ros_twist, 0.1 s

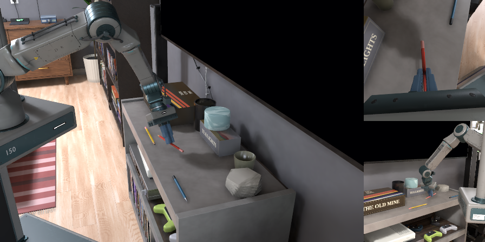R 472 379 731, 46 -22 -86, -44 -90 -1, 7. Camera 1038 -643 1342, -41 81 -41, 89 45 0

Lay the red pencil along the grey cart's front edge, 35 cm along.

twist: {linear: {x: -0.001, y: -0.144, z: -0.042}, angular: {x: -0.02, y: 0.06, z: -0.95}}
gripper: {position: 0.000}
